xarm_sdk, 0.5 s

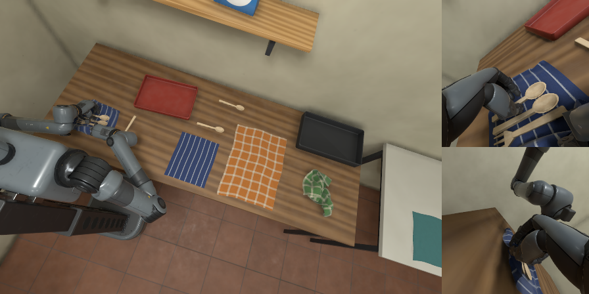R 306 16 37, 24 53 -81, -8 84 53, 0, tips 17 41 122, 24 54 123, 6 52 123, -14 43 56. L 408 87 17, 0 -1 -100, -100 -5 0, 17, tips 17 -30 124, 25 -64 125, 6 -64 125, -13 -40 67. Base. Camera -1 -585 1146, 35 -2 -94, 24 -96 11
right.set_servo_cartesian([305.7, 15.7, 37.2, 146.8, 14.3, 176.5])
right.set_gripper_position(0)
right.move_thumb(17.3, 41.0, 121.6)
right.move_index(24.2, 54.1, 123.2)
right.move_middle(5.6, 52.0, 122.9)
right.move_ring(-13.5, 42.6, 56.3)
left.set_servo_cartesian([408.2, 86.7, 17.3, 180.0, -0.5, -86.9])
left.set_gripper_position(154)
left.move_thumb(16.6, -30.1, 123.9)
left.move_index(25.0, -63.8, 125.0)
left.move_middle(5.6, -64.2, 124.5)
left.move_ring(-13.1, -40.0, 66.8)
base.move(0.0, 0.0, 0.0)

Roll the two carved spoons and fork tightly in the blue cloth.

right.move_thumb(18.3, 49.3, 118.3)
right.move_index(24.1, 48.9, 121.3)
right.move_middle(5.6, 48.7, 121.3)
right.move_ring(-13.4, 42.6, 56.2)
left.set_servo_cartesian([406.0, 87.2, 15.8, 180.0, -0.5, -86.9])
left.set_gripper_position(0)
left.move_thumb(16.5, -37.0, 123.9)
left.move_index(23.9, -55.9, 125.1)
left.move_middle(5.6, -59.2, 124.5)
left.move_ring(-13.5, -40.0, 67.0)
base.move(0.2, 0.0, 0.0)
